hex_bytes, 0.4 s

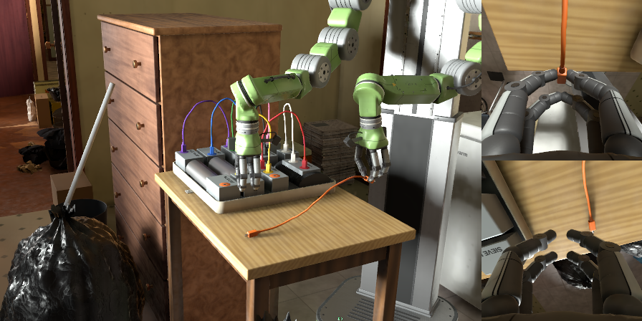R 21 516 1360, 1 100 0, 17 0 -99, 14, tips 19 -15 146, 18 15 146, -18 15 147, -18 -15 147. L 385 518 1448, 13 99 6, -42 0 91, 8, tips 18 12 146, 18 -12 146, -18 -6 144, -18 5 144. Base. Camera 636, 0 31 95, 100 0 0

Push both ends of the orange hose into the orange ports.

8FEAFFA217C860A51BE378008008008008008008008008008008008007AB7FE5DE7FCB0D7E7FFF8008107FF8007E48108007EB80D80081680D800800800
